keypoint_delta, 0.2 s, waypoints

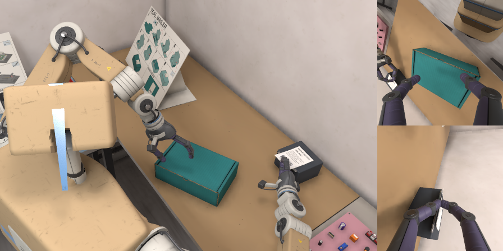R 348 936 819, 13 20 97, 3 -98 20, 0, tips 0 -5 145, 0 6 146. L -15 862 772, 42 91 -5, -89 42 20, 81, tips 0 49 146, 0 -49 147. Base. Camera 1019, 2 68 73, 100 -3 0

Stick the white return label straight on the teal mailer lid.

R499487498499504499499495501t500525483i500464473 L500500500t500500500i500500500 B500500500
